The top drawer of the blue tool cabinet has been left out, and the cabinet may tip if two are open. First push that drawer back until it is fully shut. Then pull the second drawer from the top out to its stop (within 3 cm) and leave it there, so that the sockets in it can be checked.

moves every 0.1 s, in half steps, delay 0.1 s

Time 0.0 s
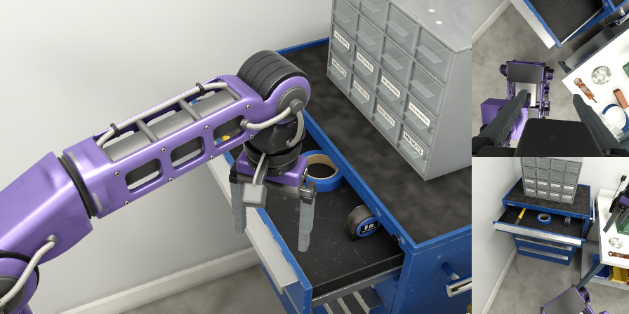C542 R509663389500600500592500460080e436615343

hold
R499502504500498498500
R495506511499498494500
R487512526500494486500
R481516539501492476500
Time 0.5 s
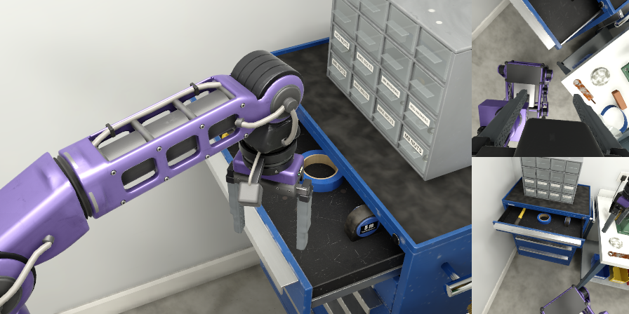C542 R507665392505600500593495462080e434615342

R482514534500492480500
R492506515501496490500
R500502504e503500492
R500500500500500500500e509500491
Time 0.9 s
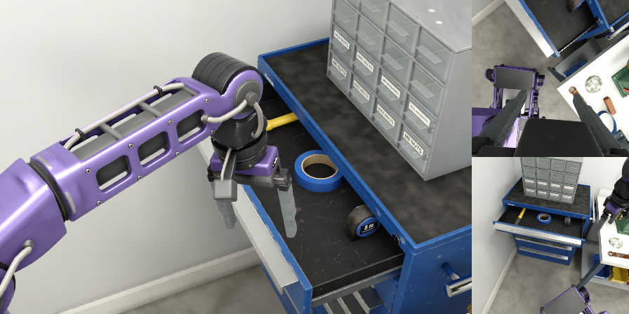C542 R505667397515599500593486465080e431615338

R500500500e509500493
Re507500493
hold
Re507500493
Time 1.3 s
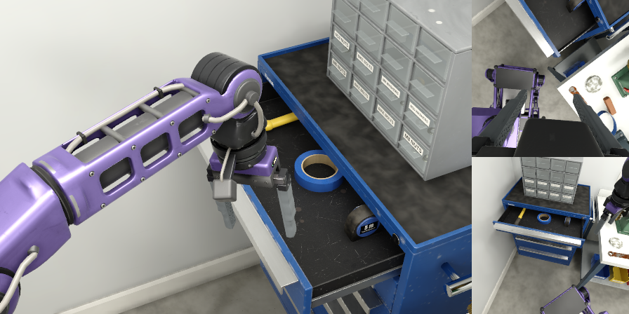C542 R505667397515599500593486466080e433615337

hold
Re511502491
hold
R500498500e513502488
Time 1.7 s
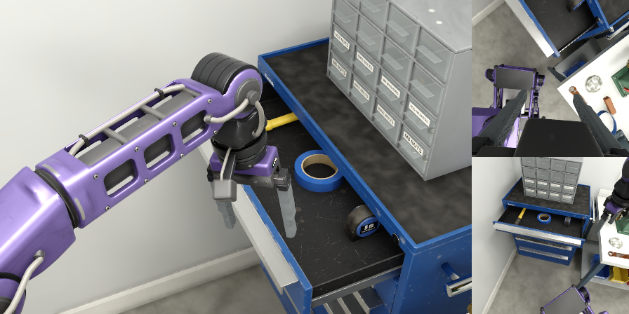C542 R505667397515599500593486466080e435615335

R500498500e514500486
Re514502486
Re514502486
Re518504484
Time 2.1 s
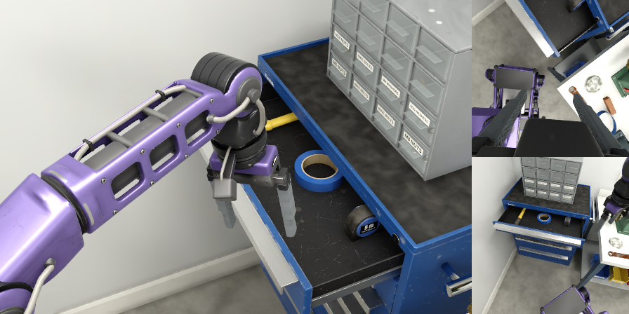C542 R505667397515599500593486466080e438615332

R498498500e522504481
R493506511499498492460e519504477
R486520534499492478460
R478530553500488470460
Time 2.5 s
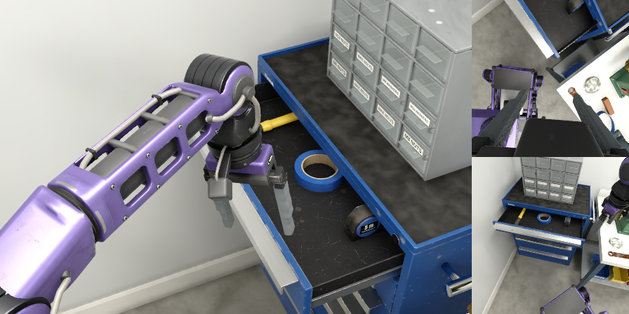C542 R504669400522598500592479468066e442616328

R475534559500486466460e509504491
R475536561500486466460e506502499
R476538563502486466463
R475542561502486466500
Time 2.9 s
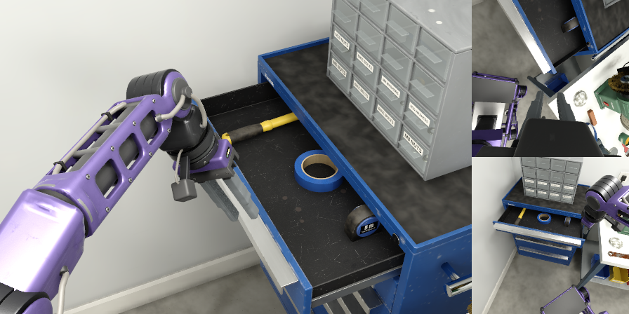C542 R499677414547588504587455478009e441616329

R477546561500486468500
R479548561500488468500
R480550563500488466500
R479552561500486466500
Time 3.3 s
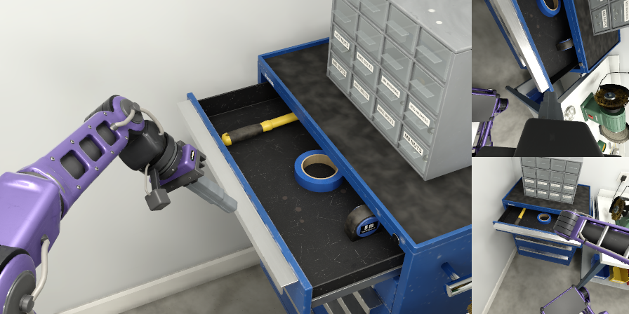C542 R494687427567573509574434486000e435615340

R478556563500486466500
R480556563502486468500
R480560565502486468500
R480564565500486466500
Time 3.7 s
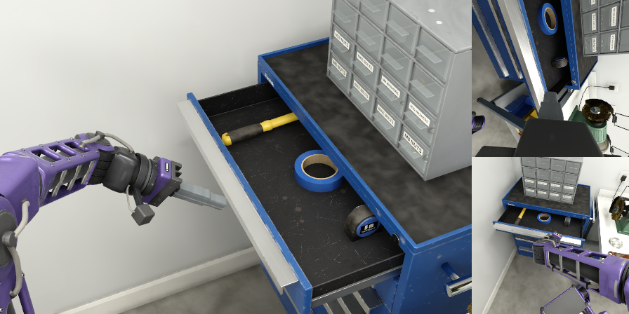C542 R490700442583554517555417493000e425617359

R480566565500486466500
R480568565500486466500e421558614
R482570565500486466500
R482572567502486466500
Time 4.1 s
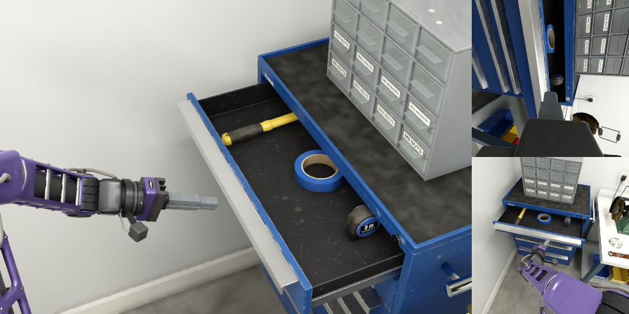C542 R485715456592530525532405498000e408630385

R482576565502486468500
R482576563500486470500
R485570556499488472500
R488560546499490476500
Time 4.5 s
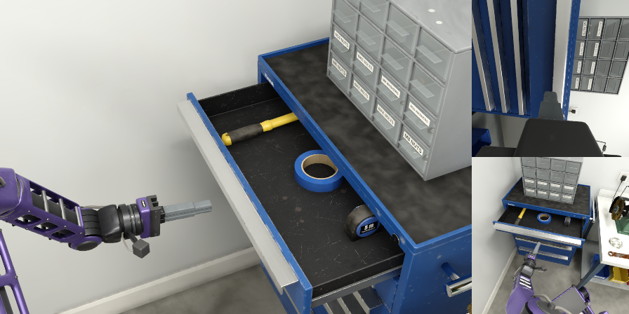C542 R482731470594508534508400500000e396654405

R490542531500492484500
R496522517501496492500
R499508506
hold
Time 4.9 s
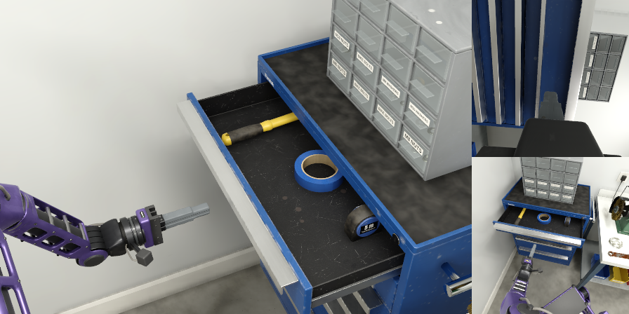C542 R481737475593500537500400500000e393664411

hold
R508498503
R519498508
R532498516
R545496521
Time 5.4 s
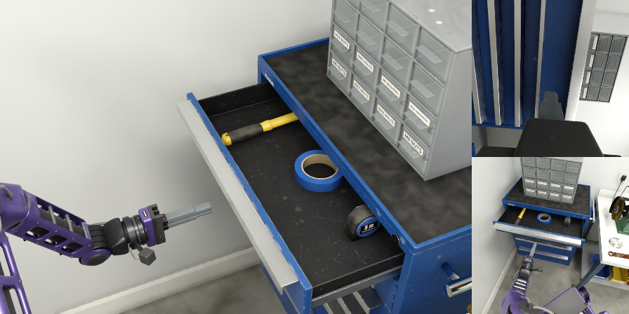C542 R483737476593500537500400500000e395665412

R551496522
R551498522
R549500520
R551500520500500500500
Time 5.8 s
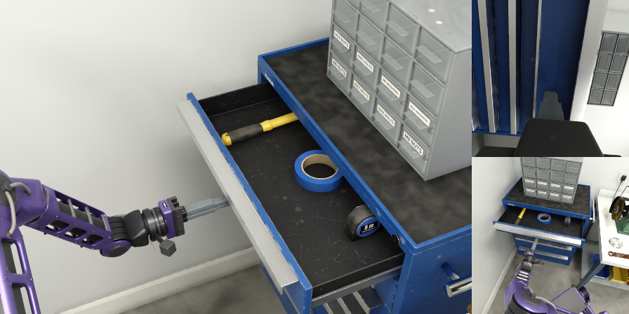C542 R494736481593500537500400500000e401667416

R561500525
R578500531
R587500536
R593502537
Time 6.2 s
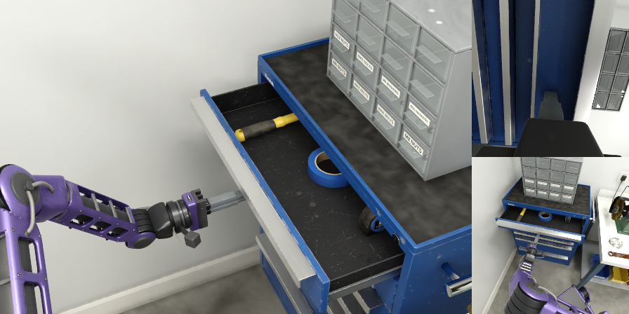C542 R508736486593500537500400500000e410672421

R595502539
R593502537
R583502532
R570502528
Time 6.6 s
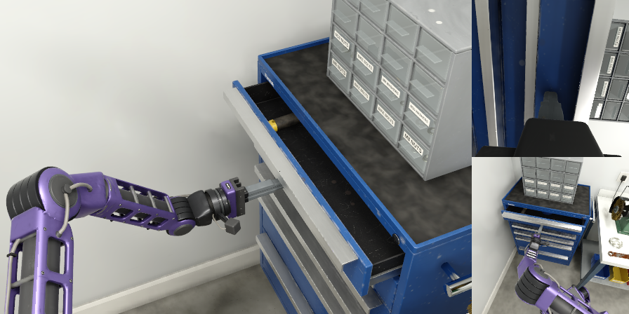C542 R529736494593500537500400500000e424679425

R553502522
R540502515
R530502512
R525502509
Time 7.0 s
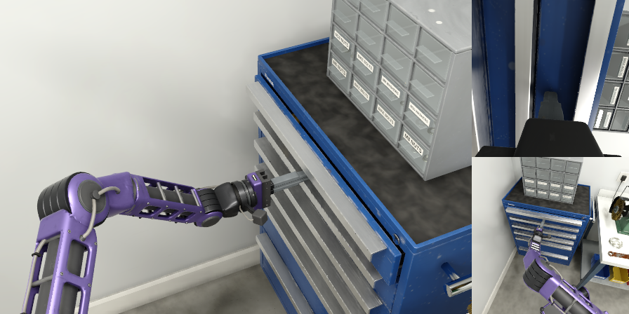C542 R540736499593500537500400500000e431683427

R519500508
R513500508
R511500507
hold
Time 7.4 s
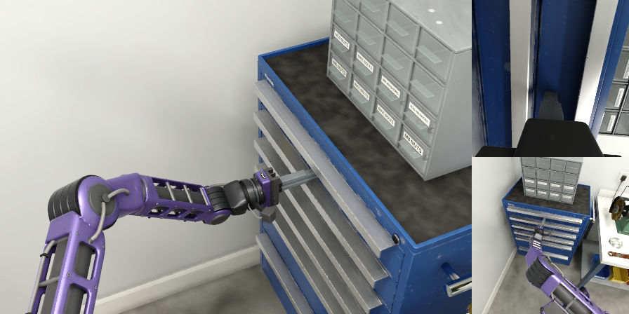C542 R543736500593500537500400500000e433684427

hold
R500498504500500500500
R488498497500500498524
R464496488501500496500
R445496481503500494540
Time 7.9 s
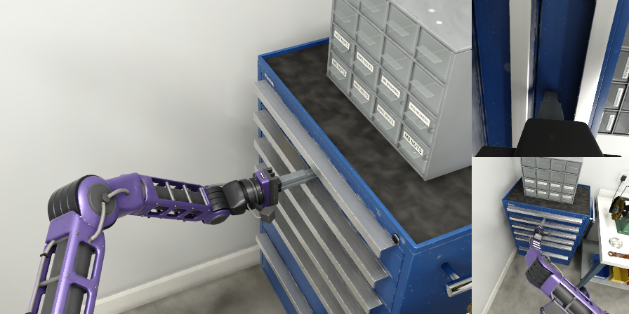C542 R541736499593499536499400500011e430683427

R443506477505500491538
R451520478504500487500
R468540486506500483500
R489550495508500483500
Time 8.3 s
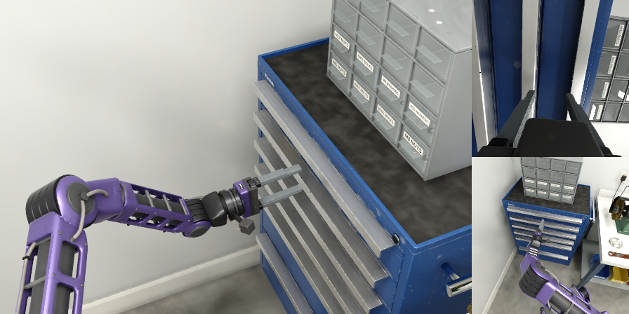C542 R529739495592490537490401496056e422688428

R511546505506500483500
R525532509506500485500
R536514514505500489500
R540498515503500494500
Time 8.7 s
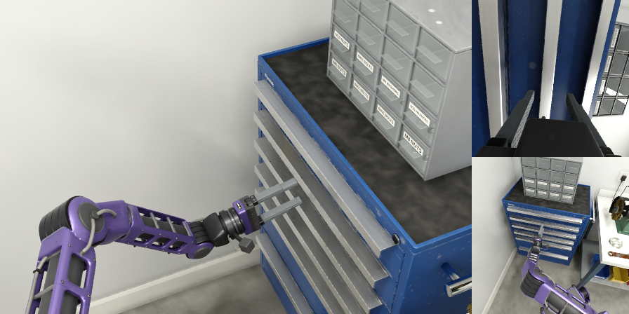C542 R532748496591477536479403492056e428703429

R534492514501500496500
R524494511
R513498504
hold
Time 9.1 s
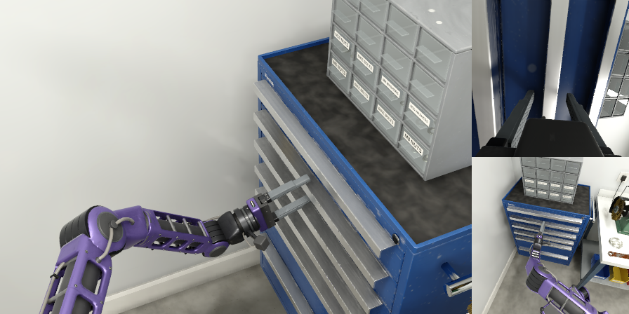C542 R539746498590474535476403491056e433706429

hold
R498498500500500500460
R498498500500500500460
R500500500500500500460
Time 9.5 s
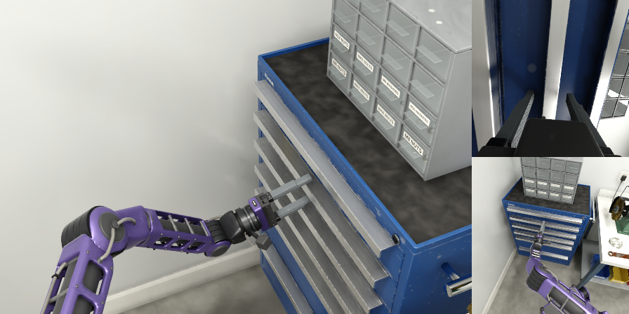C542 R539746498590474535476403491047e432706429

R500502502500500500460
hold
hold
R498500500
R492500497
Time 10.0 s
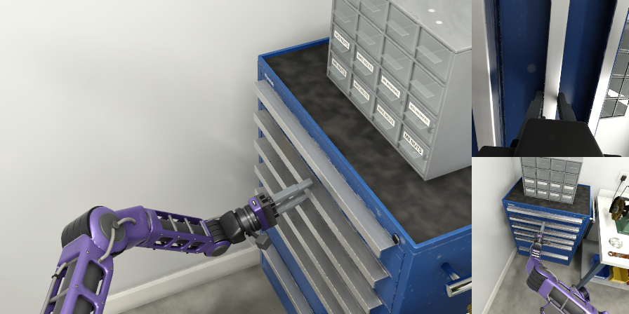C542 R539746498590474535476403490024e433706429

R483500494
R472500489
R462500485
R451498482
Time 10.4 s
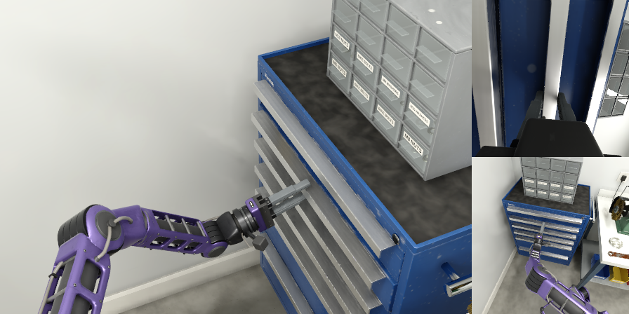C542 R535746497590474535476403490024e429704430

R445498479
R434498474
R419498468
R407498463
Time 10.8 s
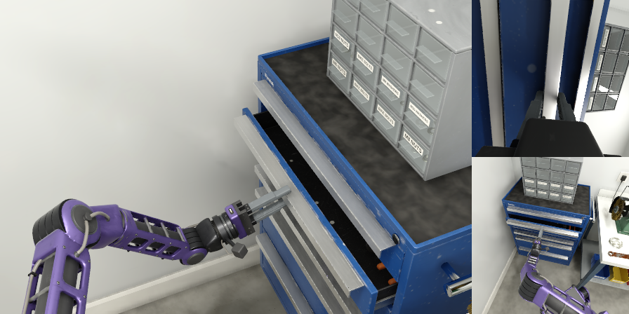C542 R521746491590475536476403490024e418699429

R403498462
R401498462
R400498460
R398496460
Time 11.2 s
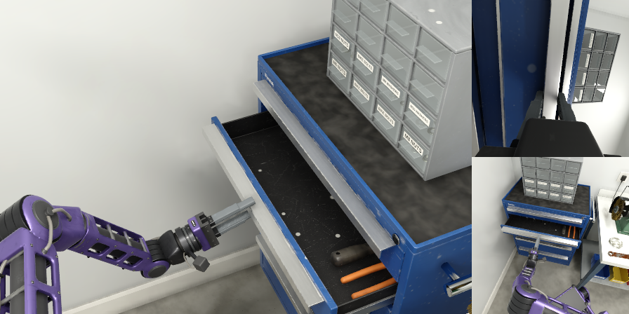C542 R500746483590475536477403490024e403693425

R400496460
R401496462
R401496462500500498500
R401496462
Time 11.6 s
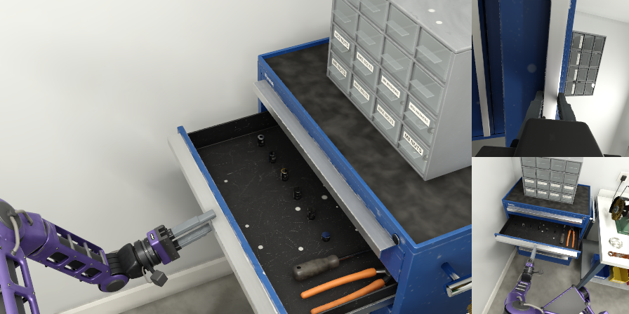C542 R479746475590475536477403491024e390688418

R403496462
R415496466
R428496473
R447496480
